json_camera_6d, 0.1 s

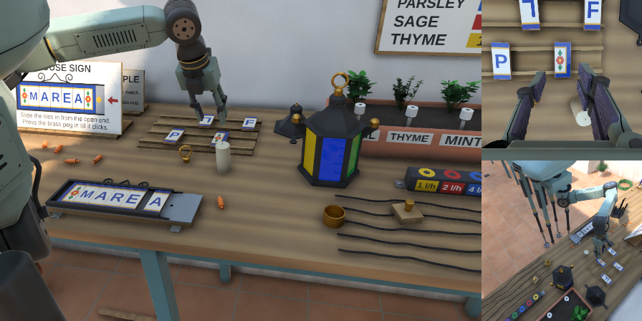R -73 -116 855, 16 63 76, 97 3 -23, 47. Base. Camera 482, -3 -83 -55
{"arm": {"position": [-0.073, -0.116, 0.855], "rotation": [0.168, -0.778, 0.605, 0.972, 0.030, -0.231], "gripper": 0.047}, "base": [0.000, 0.000, 0.000]}

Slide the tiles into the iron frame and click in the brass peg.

{"arm": {"position": [-0.067, -0.103, 0.875], "rotation": [0.168, -0.778, 0.605, 0.972, 0.030, -0.232], "gripper": 0.047}, "base": [0.000, 0.000, 0.000]}
